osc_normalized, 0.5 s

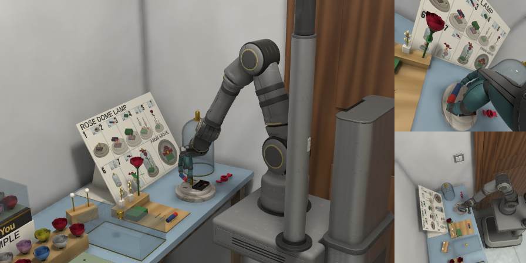R 451 -35 93, 2 13 -99, 91 -42 -4, 29, tips 12 12 105, 13 69 105, 5 38 52. Base. Camera -621 1214 867, 59 -73 -35, -78 -63 -2

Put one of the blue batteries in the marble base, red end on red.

[0.004, -0.196, -0.014, 0.082, -0.121, -0.674, 0.67, 0.000, 0.000, 0.000, 0.000, 0.000, 0.000, 0.000, 0.000, 0.000, 0.000, 0.000, 0.000]
